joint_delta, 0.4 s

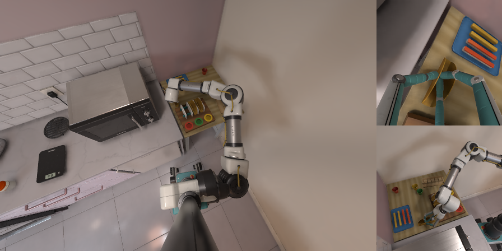R joints 113 15 -118 81 -100 56 -31, 721 17 932, 54 1 -84, 19 -98 10, 3, tips 0 -8 200, 6 5 200, -6 5 200. Torso joints 315. Base. Camera 91 -14 1815, 38 -6 -92, -16 -99 0

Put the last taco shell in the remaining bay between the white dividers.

R510503507501510509490497t500506499i498497498m504496499 B500500500
